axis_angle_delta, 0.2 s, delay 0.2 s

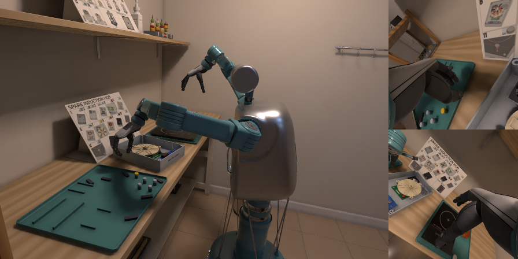R 425 -121 329, 0 0 -100, 100 0 0, 96, tips 15 -12 123, 21 106 124, 4 106 125. L 618 275 87, 2 2 -100, -50 -86 -3, 25, tips 15 -27 124, 24 -67 125, 6 -67 125. Base. Camera 82 1102 529, 24 -92 -32, -96 -27 6

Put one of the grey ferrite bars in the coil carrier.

right position: 0.0 0.0 0.0
left position: 1.1 9.2 -1.9; rotation: 0.01 0.00 1.00 24.4; gripper: 2.5; thumb: 0.0 0.1 0.0; index: 0.0 0.0 0.0; middle: 0.0 0.0 0.0
base: 0.0 0.0 0.0
